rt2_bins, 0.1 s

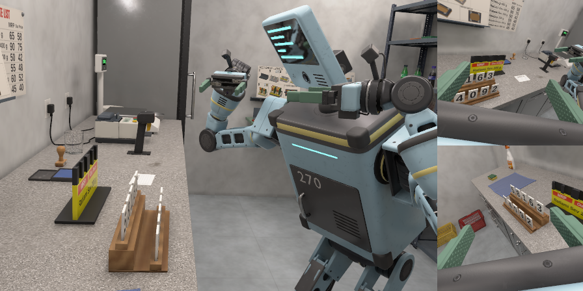R 287 -319 344, 76 58 -29, 60 -80 -2, 110. L 381 149 381, 41 -91 -7, -91 -41 5, 110. Base. Camera 992 750 439, -55 -81 -21, -84 54 7

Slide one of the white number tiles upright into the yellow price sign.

0 128 128 128 128 128 128 0 128 128 128 128 128 128 0 127 122 130
